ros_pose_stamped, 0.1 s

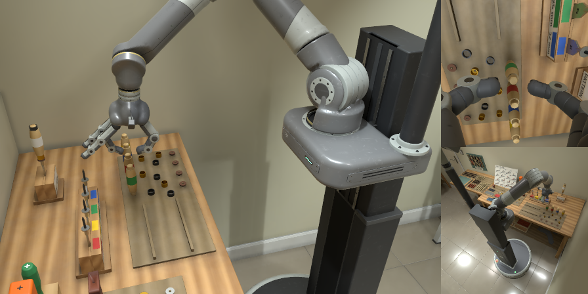R 564 -250 1041, 10 4 -99, 99 -12 10, 35, tips 0 -31 158, 30 124 158, 0 27 160, -30 125 156. Base. Camera 631 819 1721, -26 -80 -54, -95 31 1
pose: {position: {x: 0.5644, y: -0.2500, z: 1.0413}, orientation: {x: 0.745, y: 0.664, z: 0.050, w: 0.020}}
gripper: {position: 0.0346}
thumb: {thumb_x: 0.0000, thumb_y: -0.0307, thumb_z: 0.1584}
index: {index_x: 0.0303, index_y: 0.1240, index_z: 0.1577}
middle: {middle_x: 0.0000, middle_y: 0.0272, middle_z: 0.1602}
ring: {ring_x: -0.0303, ring_y: 0.1254, ring_z: 0.1564}
base: {forward: 0.0000, left: 0.0000, turn_left: 0.000}

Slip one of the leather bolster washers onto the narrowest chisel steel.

pose: {position: {x: 0.5554, y: -0.2558, z: 1.0352}, orientation: {x: 0.795, y: 0.604, z: 0.049, w: 0.018}}
gripper: {position: 0.0340}
thumb: {thumb_x: 0.0000, thumb_y: -0.0295, thumb_z: 0.1579}
index: {index_x: 0.0303, index_y: 0.1253, index_z: 0.1572}
middle: {middle_x: 0.0000, middle_y: 0.0270, middle_z: 0.1602}
ring: {ring_x: -0.0303, ring_y: 0.1247, ring_z: 0.1577}
base: {forward: 0.0000, left: 0.0000, turn_left: -0.001}
